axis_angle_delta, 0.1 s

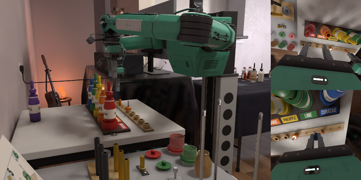R 480 -89 112, 0 1 -100, 0 -100 -1, 13. L 571 182 231, 0 0 -100, 0 -100 0, 48. Base. Camera 824 1175 368, -33 -92 -20, -94 34 -1

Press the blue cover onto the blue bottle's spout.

right position: 2.7 -1.6 4.3; rotation: -0.79 0.52 -0.33 0.1; gripper: 0.0
left position: -2.6 -3.5 -2.7; rotation: -0.49 0.87 -0.05 0.2
base: 0.0 0.0 0.0
